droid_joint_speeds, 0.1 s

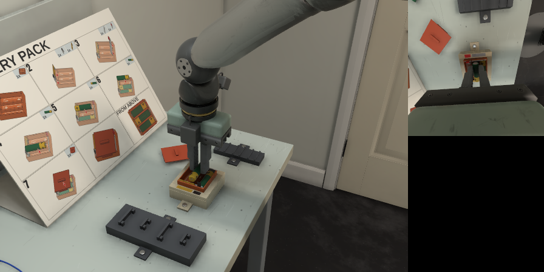R joints -12 35 -19 98 15 49 76, 577 -18 859, 0 0 -100, -100 0 0, 13. Torso joints 451. Camera 272 576 1387, 37 -74 -57, -90 -44 0

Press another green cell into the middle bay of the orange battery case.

[0.01, 0.04, 0.01, 0.01, 0.02, -0.05, -0.01, 1.00, 0.000]
